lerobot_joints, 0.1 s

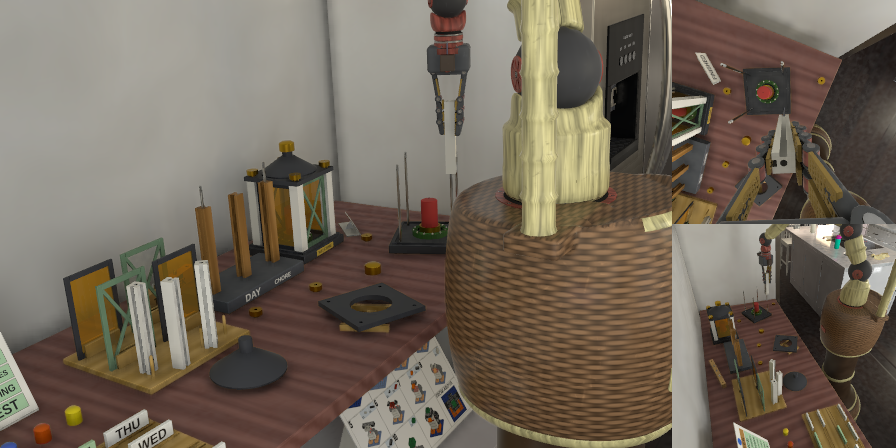R joints 45 25 21 87 1 47 -161, 474 -435 305, 1 0 -100, -90 -43 -1, 22. Torso joints 425. Base. Camera -476 1175 697, 60 -74 -31, -79 -61 -7
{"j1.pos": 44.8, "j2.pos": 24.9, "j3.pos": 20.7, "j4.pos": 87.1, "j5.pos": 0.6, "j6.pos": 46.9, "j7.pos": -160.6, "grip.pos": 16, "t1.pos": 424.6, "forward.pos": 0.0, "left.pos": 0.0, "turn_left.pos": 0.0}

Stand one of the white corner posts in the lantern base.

{"j1.pos": 44.8, "j2.pos": 26.2, "j3.pos": 21.5, "j4.pos": 86.7, "j5.pos": 0.6, "j6.pos": 45.4, "j7.pos": -160.6, "grip.pos": 8, "t1.pos": 424.6, "forward.pos": 0.1, "left.pos": 0.1, "turn_left.pos": 0.0}
